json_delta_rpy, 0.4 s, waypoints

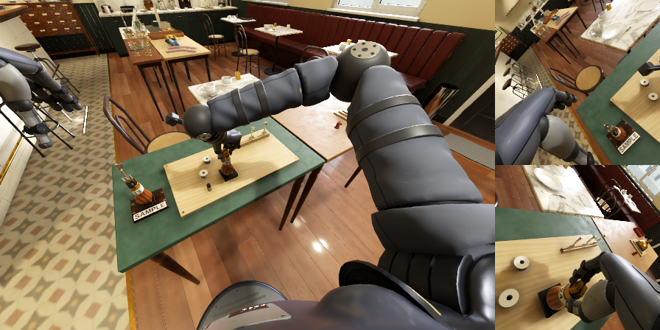R 538 -73 941, 0 0 -100, 78 -63 0, 22, tips 15 27 124, 25 64 126, 5 64 125, -10 43 56, -22 42 51. L 469 218 1173, 0 0 -100, -100 0 0, 96, tips 15 12 123, 21 -106 124, 4 -106 125, -13 -107 122, -28 -104 102. Base. Camera 126 -23 1336, 64 -20 -74, -30 -95 0

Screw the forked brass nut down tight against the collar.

{"right": {"position": {"x": -0.1, "y": -0.6, "z": -0.3}, "rotation": {"roll": 0.0, "pitch": -0.1, "yaw": 45.6}, "grip": 0.31, "thumb": {"thumb_x": 0.0, "thumb_y": -3.0, "thumb_z": 0.0}, "index": {"index_x": 0.0, "index_y": 3.5, "index_z": 0.0}, "middle": {"middle_x": 0.0, "middle_y": 3.7, "middle_z": 0.1}, "ring": {"ring_x": -0.5, "ring_y": -0.5, "ring_z": 0.4}, "little": {"little_x": 0.4, "little_y": 0.0, "little_z": 0.0}}, "left": {"position": {"x": -0.5, "y": -0.6, "z": 0.3}}}
